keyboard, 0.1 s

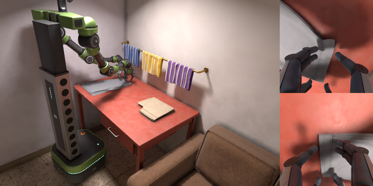R -88 912 1990, -7 100 -6, -72 -9 -69, 44, tips 0 -31 145, 12 30 146, -12 30 146. L -174 912 2092, -6 100 -6, 66 9 74, 44, tips 0 31 146, 12 -30 147, -12 -30 147. Base. Camera 1747, 2 47 88, 100 -4 0

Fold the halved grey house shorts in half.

R> f1 L> f1 x1
